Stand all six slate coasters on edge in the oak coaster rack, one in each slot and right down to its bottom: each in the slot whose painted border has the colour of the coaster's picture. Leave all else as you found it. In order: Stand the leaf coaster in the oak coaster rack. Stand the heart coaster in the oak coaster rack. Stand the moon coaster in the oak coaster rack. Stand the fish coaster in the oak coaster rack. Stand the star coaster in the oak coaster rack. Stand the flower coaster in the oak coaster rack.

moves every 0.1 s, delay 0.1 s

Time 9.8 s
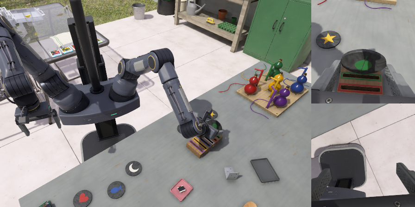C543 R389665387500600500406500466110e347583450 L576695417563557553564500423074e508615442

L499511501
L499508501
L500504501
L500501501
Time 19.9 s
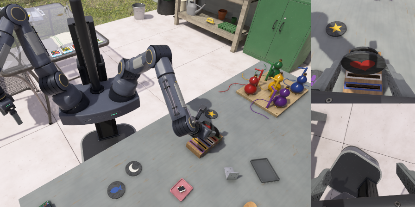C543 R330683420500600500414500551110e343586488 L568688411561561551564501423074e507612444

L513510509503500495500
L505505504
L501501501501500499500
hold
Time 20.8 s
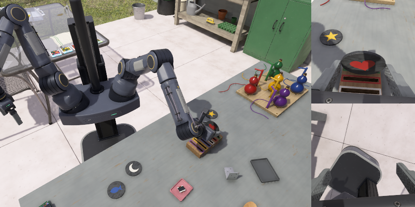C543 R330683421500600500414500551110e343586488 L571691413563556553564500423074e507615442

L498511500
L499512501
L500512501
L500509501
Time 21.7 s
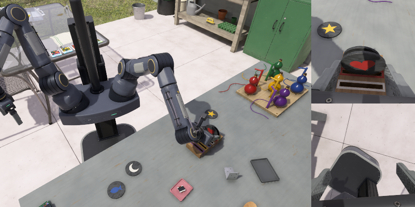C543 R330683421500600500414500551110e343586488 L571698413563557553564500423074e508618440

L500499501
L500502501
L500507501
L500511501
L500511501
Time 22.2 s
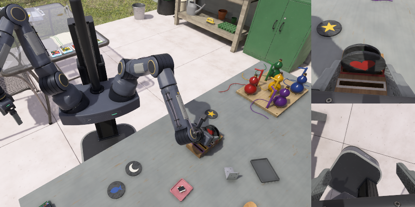C543 R330683421500600500414500551110e343586488 L571701413563557553564500423074e508620439

L500508501500500500519
hold
hold
hold
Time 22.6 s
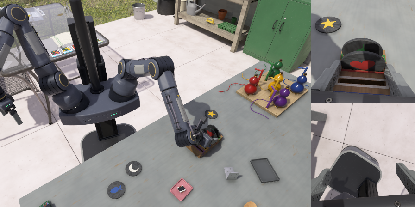C543 R330683421500600500414500551110e343586488 L571703413563557553564500423081e509621438

hold
hold
hold
hold
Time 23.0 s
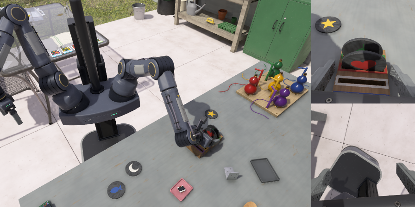C543 R330683421500600500414500551110e343586488 L571703413563557553564500423093e509621438

hold
hold
L499499500
hold
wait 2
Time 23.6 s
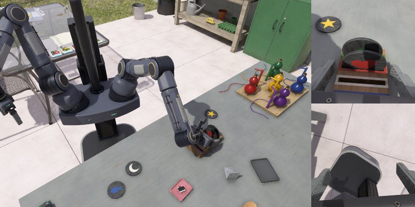C543 R330683421500600500414500551110e343586488 L570703413563557553564500423093e508621438

L493493496497500504500
L485486491494500508500
L473481487491500511500
L463482483489500513500
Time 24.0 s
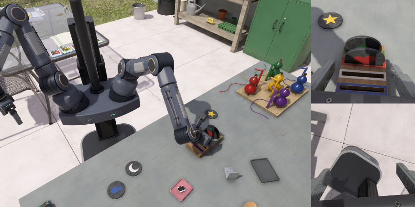C543 R330683421500600500414500551110e343586488 L564698409557567548564501423093e508615442

L457484481488500514500
L454488481488500515500
L453492482488500515500
L453494482488499515500
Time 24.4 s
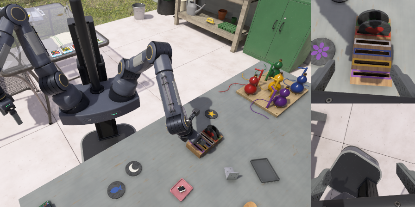C543 R330683421500600500414500551110e343586488 L545693401541584534564500423093e506607448

L453496483488499515500
L454498483488500515500
L453500483488500515500
L453501484488500515500
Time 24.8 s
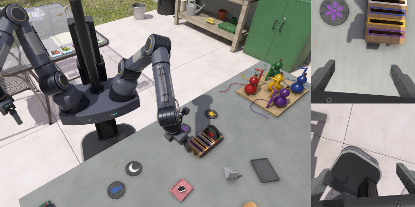C543 R330683421500600500414500551110e343586488 L525692393522596518564500423093e505603453

L453502484488500515500
L454504484488500515500
L454506483487500515500
L455507484488499515500e508502504
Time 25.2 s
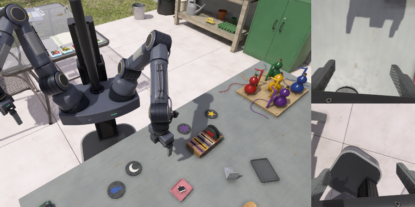C543 R330684420500600500414500551110e343586488 L505694385500600500564500423093e506601456

L456510484488499515500e509505501
L457513484488500514500e509507498
L462515486489500513500
L469515488490500512500
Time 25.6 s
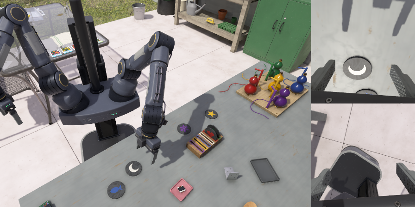C543 R330683420500600500414500551110e343586487 L487699378480597484564500423093e510604455

L481513492492500509500
R500499501 L490510495495500506500
L497505499
L499501500499500501500
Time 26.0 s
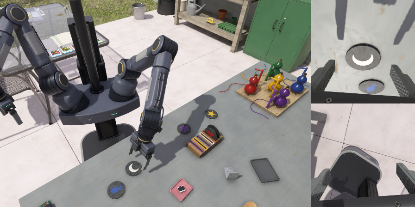C543 R330683420500600500414500551110e343586487 L481704375471593476564500423093e513607454

hold
hold
L495508497496501505500
L491515493492501510500
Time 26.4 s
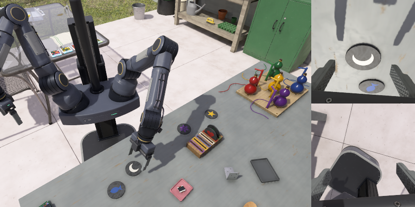C543 R330683421500600500414500551110e343586487 L480705374468591474564500423093e514609454

L491517493491500511500
L493514494491500510500
L495510496494500507500
L498506498497500503473
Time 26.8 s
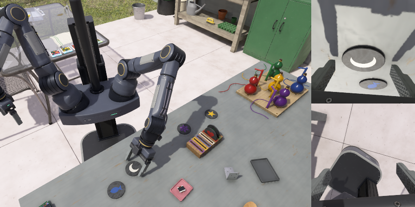C543 R330683420500600500414500551110e343586488 L477711372456583464564500423093e523618454

L499502500
L500502501
hold
hold
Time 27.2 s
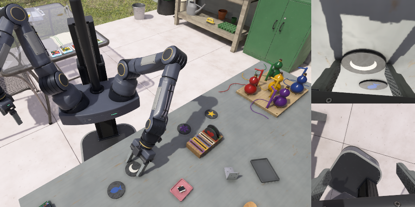C543 R330683421500600500414500551110e343586488 L477712371456582463564500423074e523619453

hold
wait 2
L502492502503500497500
L505482503506500493500
L511472505509500489500
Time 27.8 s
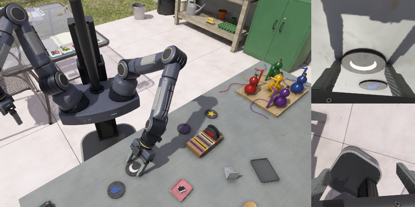C543 R330683420500600500414500551110e343586487 L478710372458584466564500423074e520615453

L520468509511500487500
L528468512511500486500
L533473514511500485500
L536478515512500485500
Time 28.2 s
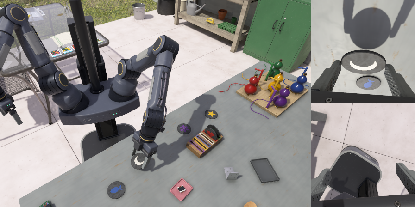C543 R330683421500600500414500551110e343586488 L487698375475595480564500423074e511604456

L537481516512500486500
L539483517512500486500
L539486517512500485500
L540487517512500485500
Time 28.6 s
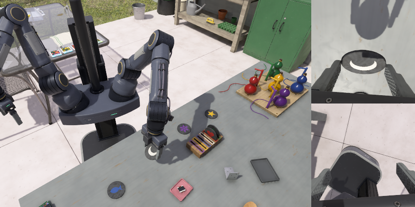C543 R330683420500600500414500551110e343586487 L503690382496600497564500423074e507602456

L540489517512500485500
L541491518512500485500
L541492518512500485500
L540493518512500486500
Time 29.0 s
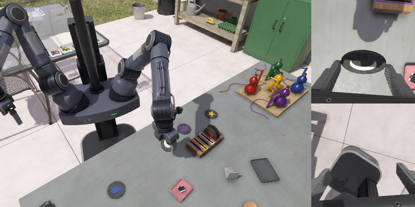C543 R330683420500600500414500551110e343586488 L520686389517598514564500423074e505602454

L541494518512500486500
L542496518512500485500
L541497518511500485500
L540499518511500486500
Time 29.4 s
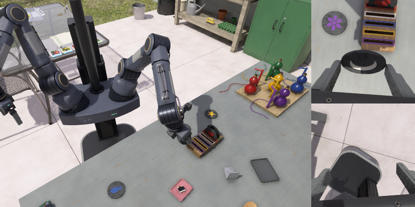C543 R330683420500600500414500551110e343586488 L538684396536588531564500423074e504604450

L541500518512500486500
L541503518512500485500
L539506518511500486500
L535510517510500487500
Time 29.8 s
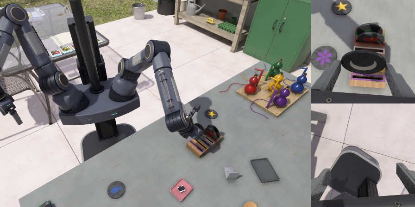C543 R330683420500600500414500551110e343586488 L555685404553572545564500423074e505609445

L528512514509501489500
L518512510507501491500
L508509505504500494500
L502505502502500497500
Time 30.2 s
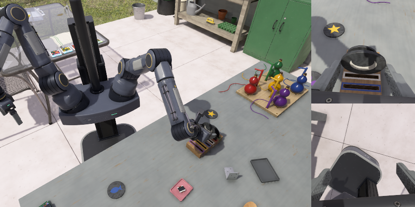C543 R330683420500600500414500551110e343586488 L566690409563558552564500423074e505615440

L500501501
hold
hold
L499504501
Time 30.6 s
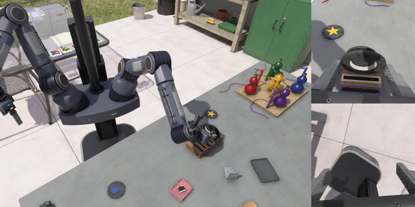C543 R330683421500600500414500551110e343586488 L566691409564556553564500423074e505615440

L499509500499500501500
L499512500
L500512501
L500512501
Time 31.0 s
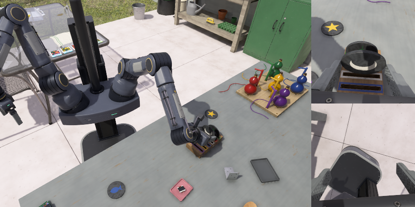C543 R330683420500600500414500551110e343586488 L566695409563557552564500423074e506617439

L500509501
L500504501
L500501501
hold
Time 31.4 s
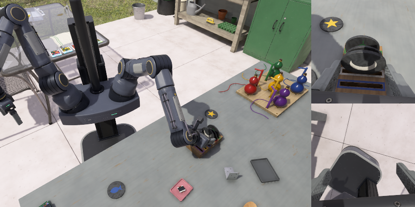C543 R330683421500600500414500551110e343586488 L566698409563557552564500423074e506619438

hold
L499505501
L499510501
L500512501e505509497
L500509501500500499518
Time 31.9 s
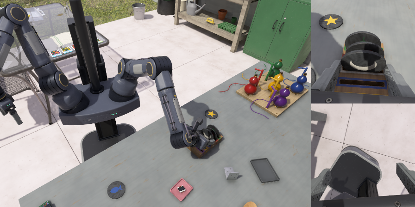C543 R330683420500600500414500551110e343586488 L566702409563557552564500423074e507621437

L500505501
L499501501500500500500
L500499501
hold
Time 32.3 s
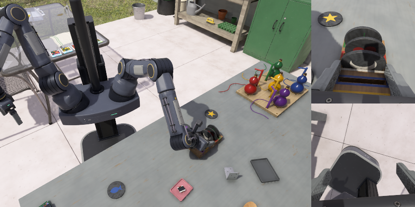C543 R330683420500600500414500551110e343586488 L566703409563557553564500423084e507622437

hold
hold
hold
hold
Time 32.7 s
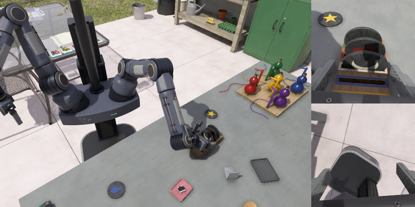C543 R330683420500600500414500551110e343586488 L566703409563557553564500423092e508622437

hold
hold
hold
hold
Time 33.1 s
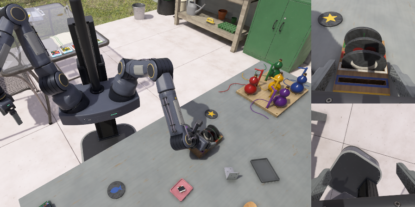C543 R330683420500600500414500551110e343586488 L566703409563557553564500423092e508622437

hold
hold
hold
hold
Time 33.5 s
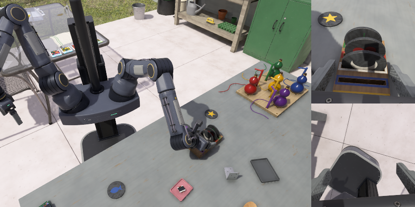C543 R330683420500600500414500551110e343586488 L566703409563557553564500423092e508622437

L492493496497500503500
L483486489494500507500
L471481482492500510500
L462482477490500512500
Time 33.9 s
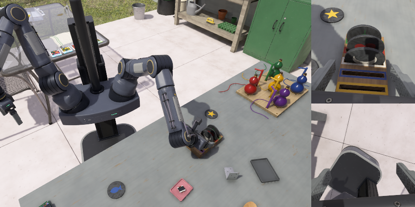C543 R330683421500600500414500551110e343586488 L559698404558566548564500423092e506617439

L456485474489500513500
L454488474489500514500
L453492474489500514500
L452494474489500514500
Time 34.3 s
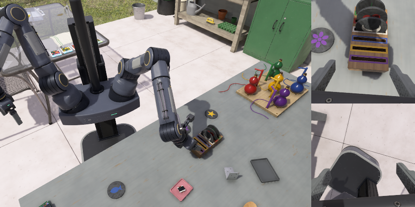C543 R330683420500600500414500551110e343586488 L540693393544582536564500423092e503612442

L452496474489500513500
L454497475489499513500
L454498475489499514500
L454499475489500513500
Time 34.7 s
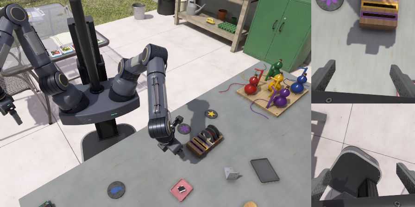C543 R330683420500600500414500551110e343586488 L520692381526594522564500423092e501610442

L453501475489500513500
L452502475489500514500
L454503476489500514500
L454504476489500513500e502506496
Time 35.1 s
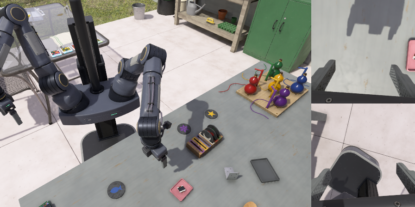C543 R330683420500600500414500551110e343586488 L499693370507600506564500423092e500610441

L454506476489500513500
L455507476489500513500
L454509475489500514500
L455511476489500514500
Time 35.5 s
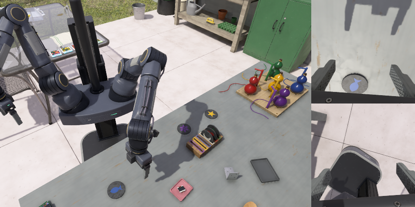C543 R330683420500600500414500551110e343586488 L479696359488599490564500423092e500614438

L463514479490500512500
L470515483491500510500
L480514488493500508500
L490510494495500505500
